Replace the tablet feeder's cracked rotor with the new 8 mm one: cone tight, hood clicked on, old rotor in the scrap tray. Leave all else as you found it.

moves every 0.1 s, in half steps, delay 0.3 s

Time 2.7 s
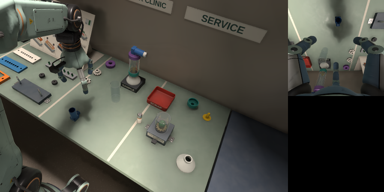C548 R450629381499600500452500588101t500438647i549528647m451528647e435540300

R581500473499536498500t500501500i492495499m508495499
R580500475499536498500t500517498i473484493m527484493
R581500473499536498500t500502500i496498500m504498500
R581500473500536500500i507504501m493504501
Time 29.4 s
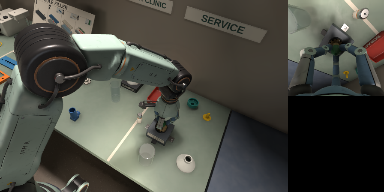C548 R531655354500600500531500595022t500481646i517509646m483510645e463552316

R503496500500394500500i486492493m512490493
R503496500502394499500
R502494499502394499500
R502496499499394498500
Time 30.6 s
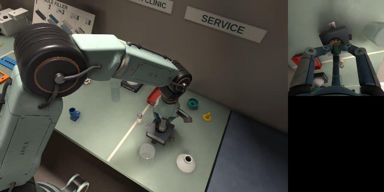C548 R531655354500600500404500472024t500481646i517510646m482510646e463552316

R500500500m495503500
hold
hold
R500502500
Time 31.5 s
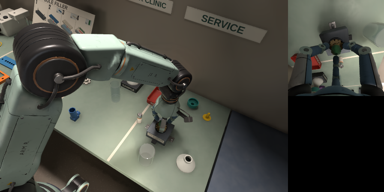C548 R531655354500600500404500472041t500472646i525514646m475514646e463552315

R500500500500588500500
R500500500500604500500
R500500500500606500500
R500500500501604502500
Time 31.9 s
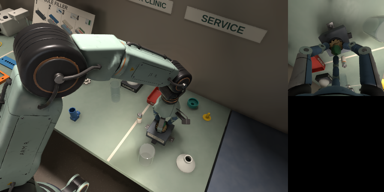C548 R531655354500600500400500495041t500472646i525514646m475514646e463552316

R500500500501604502500
R500500500500606500500
R500500500500604500500
R500500500500604500500
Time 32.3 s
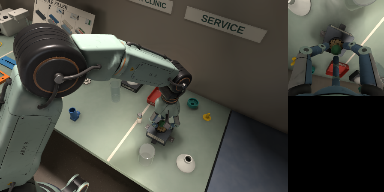C548 R531655354500600500434500575041t500472646i525514646m475514646e463552315

R500500500500606500500
R500500500501604502500
R500500500501606502500
R502500499500604500500
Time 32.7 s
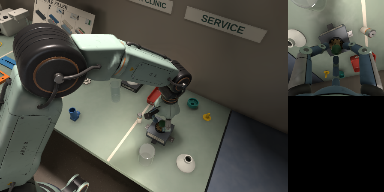C548 R531655354500600500497500600041t500472646i525514646m475514646e463552316

R500500500500606500500
R500500500500604500500
R500500500500606500500
R500500500501606502500
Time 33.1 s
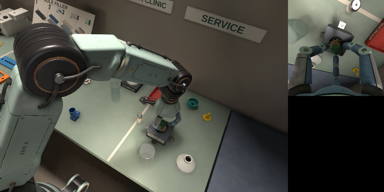C548 R531655354500600500570500571041t500472646i525514646m475514646e463552316

R500500500501606502500
R500500500500604500500
R500500500500606500500
R500500500500606500500
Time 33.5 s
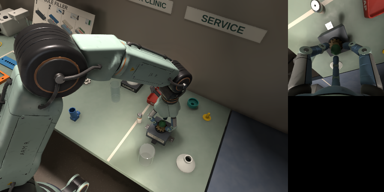C548 R531655354500600500599500490041t500472646i525514646m475514646e464552316

R500500500500604500500
R500500500500606500500
R500500500500606500500
R500500500500604500500
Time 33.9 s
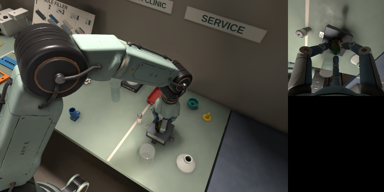C548 R531655354500600500569500428041t500472646i525514646m475514646e464552316

R500500500500606500500t500505500i495497500m504498500
R500500500500606500500t500511500i490494500m510495500
R500500500500598500500t500511500i490494500
R500500500500560500500t500505500i496498500m504498500
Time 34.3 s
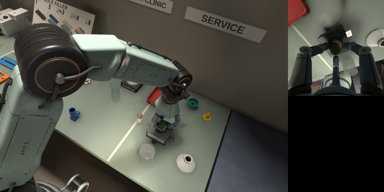C548 R531655354500600500496500400041t500472646i525514646m475514646e464552316

R500500500500520500500t500503498i496498497m504497497
Rt500508496i490494494m510493494
Rt500512494i485492492m514490492
R500498500500492500500t500508496i490495495m509493495
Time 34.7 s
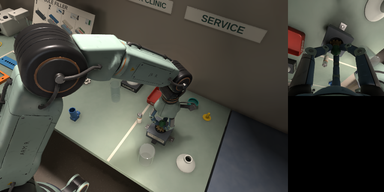C548 R531655354500600500443500418025t500480647i517510647m482512647e464552316

R500498500500456500500t500507497i492496496m508493496
R500498500500416500500m508494496
R500498500500398500500i493494496m509495496
R499498498500394500500t500508496i491493495m511494495
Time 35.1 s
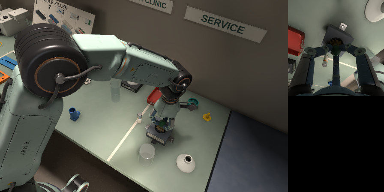C548 R531655354500600500448500415022t500481646i515509645m483510646e464552316

R499498498500396500500t500510495i490492494m513493493
R499498498500396500500t500511495i488492493m514493493
R500498500500394500500m513493493
R499498498500394500500
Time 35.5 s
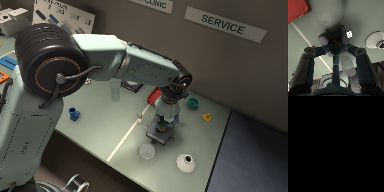C548 R531655354500600500521500402022t500480646i516509645m483509646e464552316

R499498498500392500500
R499498498500394500500
R500498497500396500500
R500498497500396500500
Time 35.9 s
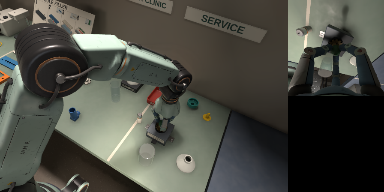C548 R531655354500600500585500448022t500480646i516509645m483509645e464552316

R500498497500396500500
R500498497500394500500
R500498497500396500500
R500498497500394500500
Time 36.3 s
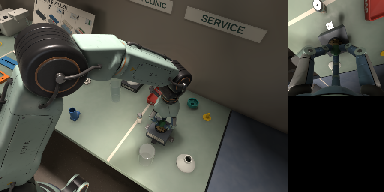C548 R531655354500600500597500525022t500480646i516509645m483510645e464552316

R502498496500392500500
R503498498499394498500
R502498499499396498500
R502498499500396500500t500511495m511491494
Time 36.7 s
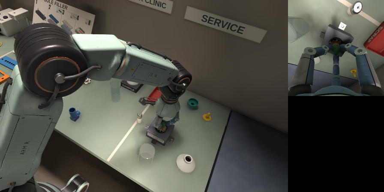C548 R531655354499600500549500587022t500481646i516509645m484510645e464552316

R503498498500394500500
R502498499500394500500
R502498499502394499500
R503498500502394499500
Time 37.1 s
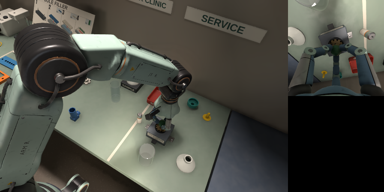C548 R531655354500600500463500593022t500481646i516509645m483510645e463552316

R503498500500394500500
R503498500499394498500
R502498499499394498500
R500498500500402500500t500508496i491493495m510493495
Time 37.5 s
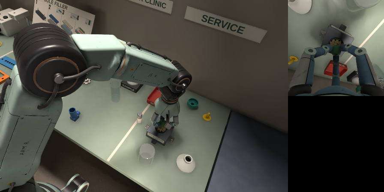C548 R531655354500600500412500547022t500481646i516510645m483510646e463552315

R501498502500440500500t500503499i497498499m504498499
R500498500500478500500t500499500i501501500m499501500
R500498500500496500500t500497500i503502500m498502500
Rt500495500i505502500m496502500
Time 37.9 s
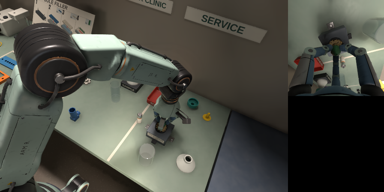C548 R531655354500600500404500473022t500481646i516510646m482510646e464552316

Rt500493500i508503500m494504500
Rm495503500
Ri504502501
R500500500500508500500t500498501
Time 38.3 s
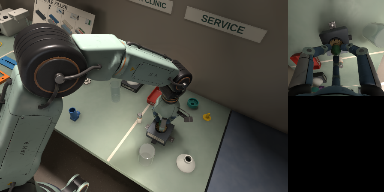C548 R531654354500600500404500471030t500477646i519512646m479512646e463552316

R500500500500544500500
R500500500500584500500
R500500500500604500500
R500500500500606500500
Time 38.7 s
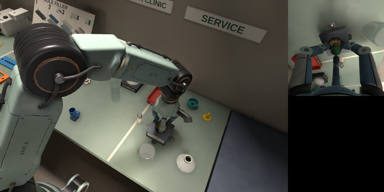C548 R531654354500600500402500478041t500472646i525514647m475514646e463552316

R500500500500606500500
R500500500500608500500
R500500500500606500500
R500500500500604500500
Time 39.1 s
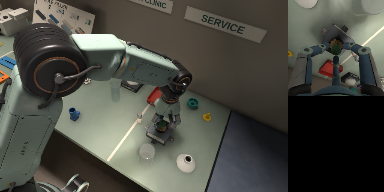C548 R531654354500600500414500552041t500471647i525514647m475514646e463552316

R500500500500608500500
R500500500500606500500
R500500500500606500500
R500500500500606500500
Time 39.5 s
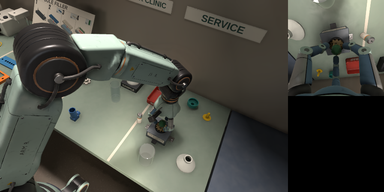C548 R531654354500600500478500598041t500471647i525514647m475514646e463552316

R500500500500608500500
R500500500500606500500
R500500500502606499500
R500500500502606499500
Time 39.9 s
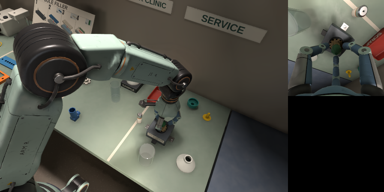C548 R531654354500600499564500577041t500471647i525514647m475514646e463552316

R500500500501606502500
R500500500501608502500
R500500500500606500500
R500500500500606500500
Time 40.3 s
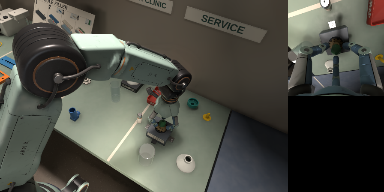C548 R531654354500600500599500517041t500471647i525514647m475514646e463552315

R500500500500606500500
R500500500500604500500
R500500500500604500500
R500500500500608500500
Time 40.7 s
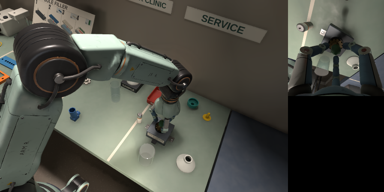C548 R531655354500600500580500440041t500471647i525514647m475514646e463552316

R500500500500606500500
R500500500500604500500
R500500500500606500500
R500500500500598500500
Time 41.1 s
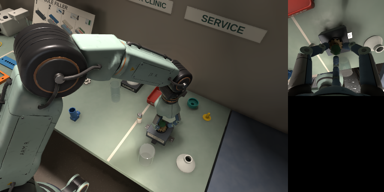C548 R531655354500600500513500401041t500471647i525514647m475514646e463552316

R500500500500560500500
R500500500500522500500
hold
Rt500507500i495497500m504497501
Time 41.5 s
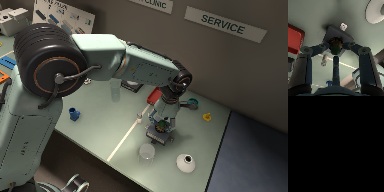C548 R531655354500600500443500418041t500471647i525514647m475514646e463552316

Rt500513500i489494500m509494501
Rt500512500i489494500m510494500
Rt500506500i495497500m506497500
Rt500503499i498499499m503499499
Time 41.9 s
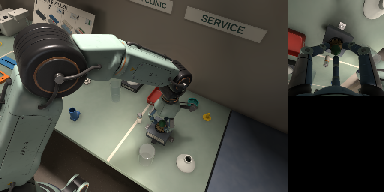C548 R531655354500600500440500420036t500475647i523513647m477513647e463552316

Rt500508496i492495496m509495496
Rt500513494i486492492m515491492
Rt500516492i483490490m518490490
Rm517490490
Rt500515493
Rt500514493i485490491
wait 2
R500498500500456500500
R500498500500410500500
R499498498500394500500
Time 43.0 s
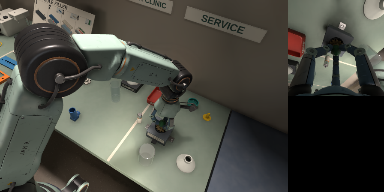C548 R531655354500600500440500420021t500482647i516509646m483510647e463552316

R499498498500394500500
R499498498500394500500
R500498497500394500500
R500498497500394500500
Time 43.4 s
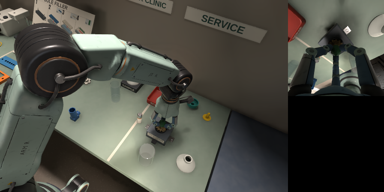C548 R531655354500600500488500401021t500481647i516509646m483509647e463552316

R500498497500392500500
R500498497500394500500
R500498497500394500500m515490492
R500498497500394500500
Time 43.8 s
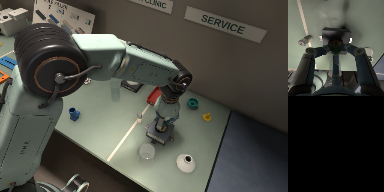C548 R531655354500600500564500423021t500481647i516509646m483509646e463552316

R500498497500394500500
R500498497500394500500
R502498499499396498500
R503498498499394498500
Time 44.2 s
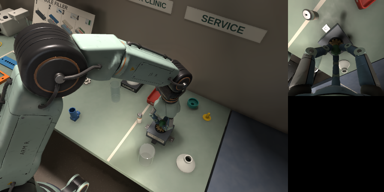C548 R531655354500600500600500493021t500481647i516509646m483509646e463552316

R503498498500394500500
R503498498500394500500
R502498499500394500500
R502498499500394500500
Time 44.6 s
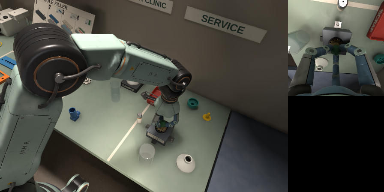C548 R531655354500600500574500567021t500481647i516509646m483509646e463552316

R502498499502394499500
R502498499502394499500
R503498500499394498500
R503498500499394498500
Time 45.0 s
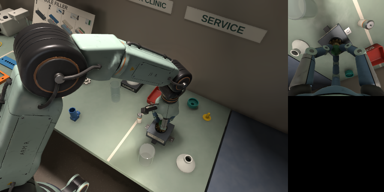C548 R531654354499600500502500600021t500482647i516509646m483510647e463552316

R502498499500392500500
R502498499500392500500
R503498500500396500500
R500498500500396500500
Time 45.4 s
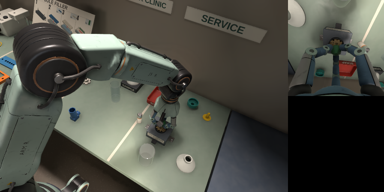C548 R531654354500600500430500572021t500482647i516509646m483510647e463552315

R500498500500400500500
R500496500500438500500
R500494500
R500494500i485490491m515488491
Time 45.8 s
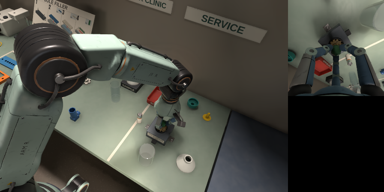C548 R531654354500600500400500499021t500482647i516509646m483510647e463552316

R500498500500500500500
hold
hold
R500486500
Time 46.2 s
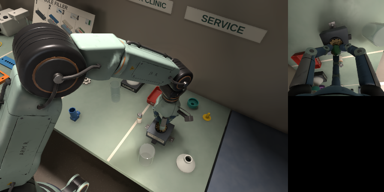C548 R531653354500600500404500472021t500482647i516509646m483510647e463552315

R504470499500502500500
R520466497500506500500
R545474495500512500500
R571492492500518500500
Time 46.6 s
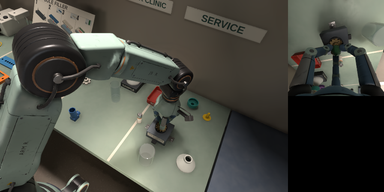C548 R531652354500600500404500471021t500482647i516509646m482509647e463552315

R589512490500522500500
R594532489500524500500
R589548490500524497500
R578566492500524497500
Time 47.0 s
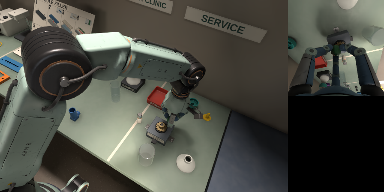C548 R541647352500600500402500480021t500482647i516509646m482509647e468554316

R557578495500522500500
R535576495500516500500
R516568497500512497500
R503546500
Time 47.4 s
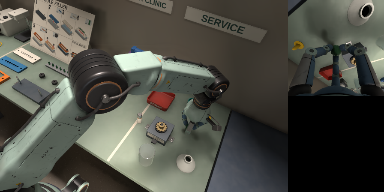C548 R560657350500600500400500498021t500482647i516509646m482509647e483567318

R498528501t500511495i489492494m512492493
R500514500t500504498i496497498m504497498
Rt500499500i501501500m499500500
Rt500497500i503502500m497501500
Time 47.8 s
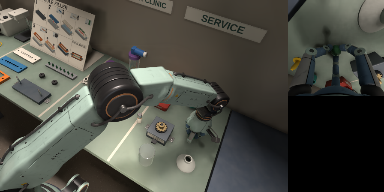C548 R565671349500600500400500508021t500482647i516509646m482509647e490575320

Rt500495500i504502500m495502500
Rt500492500i507504500m493504500
Rt500491500i507504500m493504500
Rt500492500i507504500m494504500
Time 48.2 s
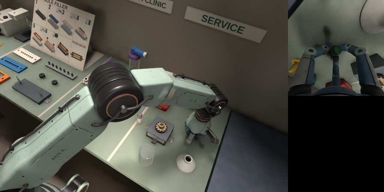C548 R565673349500600500400500508025t500480647i518510646m482510646e490575320

Ri506503501m496504501
Ri503502501
Rt500506499i494497499m506497499
Rt500512497i487492496m513493496
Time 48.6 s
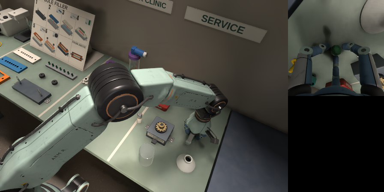C548 R565673349500600500400500508039t500472646i523514646m476513646e490575320

Rt500514495i483490493m517490493
R500498500t500511496i487492494
R500486500500502500500t500494503i508505504m492504504
R498468501500506500500t500492503i510506504m490505504
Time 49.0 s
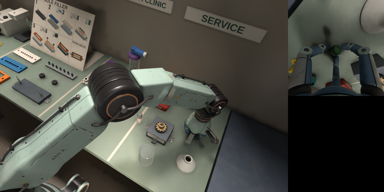C548 R565673349500600500400500508032t500475645i520512645m479512645e490575320

R494446499500512500500t500492503i511507504m490506504
R487428500500518500500t500498501i503502501m497502501
R465424505500520500500t500502500i499499500m501500500
R442430508501522502500i497498499m503499499
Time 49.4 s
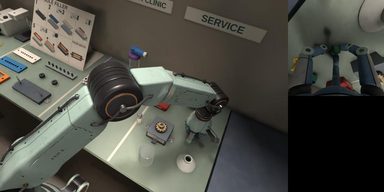C548 R564668349500600500401500511037t500473646i523513647m477513647e488572319

R423444510500522503500m502499499
R416460511498522501500
R409476511500522500500
R411488510501520502500
